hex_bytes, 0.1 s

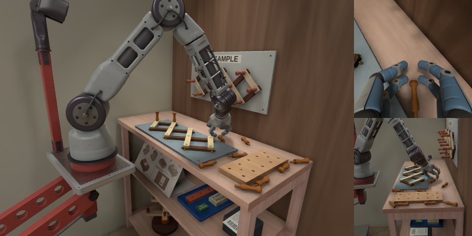R 216 335 954, 11 75 65, 98 -17 4, 20, tips 19 -18 146, 18 18 147, -18 19 147, -18 -18 147. Base. Camera 371, 1 28 96, 100 -2 0

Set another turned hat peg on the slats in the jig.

7E77FE7FA8296FF7F3D79800800800800800800800800800800800800800800800
